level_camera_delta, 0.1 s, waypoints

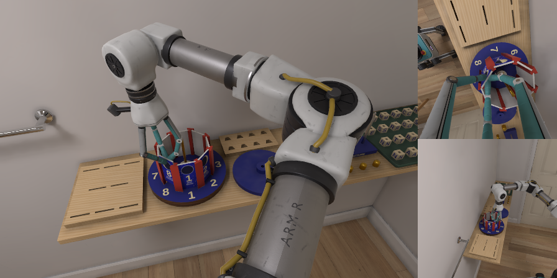R -144 460 483, 6 100 7, 57 -9 82, 0, tips 0 -8 198, 4 4 199, -4 4 199. Base. Camera 592, -4 64 77, 100 7 0

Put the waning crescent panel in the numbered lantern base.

R500510499500499500526t500519492i477485487m524485487 B500500500
